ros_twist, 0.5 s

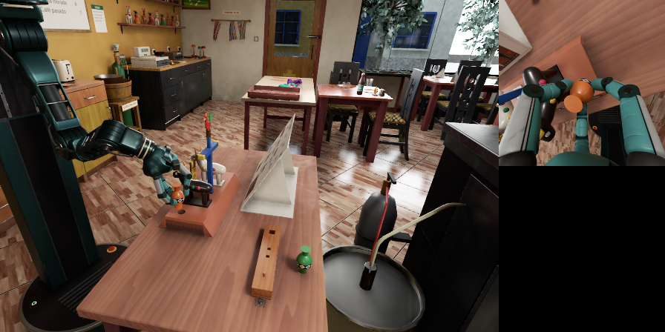R 601 43 119, 26 20 -94, -63 -70 -32, 34, tips 0 -25 152, 22 13 152, -22 13 152. Base. Camera 1115 -469 558, -42 79 -44, 88 48 3

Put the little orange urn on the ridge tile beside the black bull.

twist: {linear: {x: -0.007, y: 0.019, z: -0.042}, angular: {x: 0.08, y: 0.05, z: -0.04}}
gripper: {position: 0.020}
thumb: {thumb_x: 0.000, thumb_y: 0.000, thumb_z: 0.000}
index: {index_x: 0.000, index_y: 0.000, index_z: 0.000}
middle: {middle_x: 0.000, middle_y: 0.000, middle_z: 0.002}
cmd_vel: {linear: {x: 0.000, y: 0.000}, angular: {z: 0.000}}
